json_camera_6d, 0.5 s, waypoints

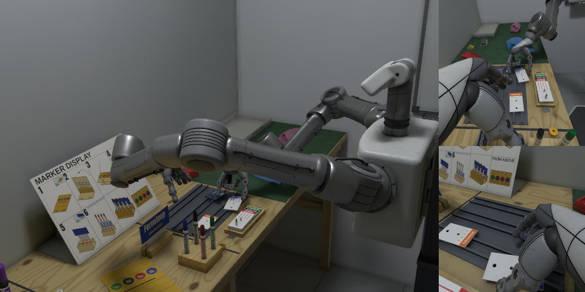R 41 178 1812, -18 97 -13, -92 -12 38, 53, tips 11 4 134, 16 99 135, 7 47 80, -11 44 71. L -116 129 1525, 52 82 25, -18 39 -90, 104, tips 9 10 133, 25 -112 135, 7 -113 135, -11 -113 131. Base. Camera 916, -3 -92 -39
{"right": {"position": [0.041, 0.178, 1.812], "rotation": [-0.352, -0.191, -0.917, -0.919, -0.116, 0.377], "gripper": 0.053, "thumb": [0.011, 0.004, 0.134], "index": [0.016, 0.099, 0.135], "middle": [0.007, 0.047, 0.080], "ring": [-0.011, 0.044, 0.071]}, "left": {"position": [-0.116, 0.129, 1.525], "rotation": [0.836, -0.425, -0.346, -0.176, 0.390, -0.904], "gripper": 0.104, "thumb": [0.009, 0.010, 0.133], "index": [0.025, -0.112, 0.135], "middle": [0.007, -0.113, 0.135], "ring": [-0.011, -0.113, 0.131]}, "base": [0.000, 0.000, 0.000]}

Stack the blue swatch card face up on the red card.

{"right": {"position": [0.040, 0.208, 1.813], "rotation": [-0.360, -0.192, -0.913, -0.915, -0.116, 0.385], "gripper": 0.052, "thumb": [0.011, 0.005, 0.134], "index": [0.016, 0.098, 0.135], "middle": [0.007, 0.047, 0.080], "ring": [-0.011, 0.043, 0.070]}, "left": {"position": [-0.116, 0.129, 1.525], "rotation": [0.836, -0.426, -0.345, -0.175, 0.389, -0.904], "gripper": 0.104, "thumb": [0.009, 0.010, 0.133], "index": [0.025, -0.112, 0.135], "middle": [0.007, -0.113, 0.135], "ring": [-0.011, -0.113, 0.131]}, "base": [0.000, 0.000, 0.000]}
